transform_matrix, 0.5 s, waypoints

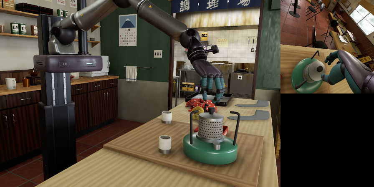R 718 276 222, 0 0 -100, 97 -24 0, 38, tips 15 20 124, 24 73 125, 6 73 125, -10 40 66, -21 39 60. Base. Camera 1160 -387 368, -77 61 -17, 62 79 1
matrix: 0.239 0.971 0.002 0.718 0.971 -0.239 0.003 0.276 0.004 0.001 -1.000 0.222; gripper: 0.038; thumb: 0.015 0.020 0.124; index: 0.024 0.073 0.125; middle: 0.006 0.073 0.125; ring: -0.010 0.040 0.066; little: -0.021 0.039 0.060
base: 0.000 0.000 0.000

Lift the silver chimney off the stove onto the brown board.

matrix: 0.248 0.969 0.001 0.720 0.969 -0.248 0.002 0.282 0.002 0.000 -1.000 0.183; gripper: 0.025; thumb: 0.015 0.027 0.124; index: 0.024 0.067 0.125; middle: 0.006 0.068 0.125; ring: -0.010 0.040 0.067; little: -0.021 0.038 0.059
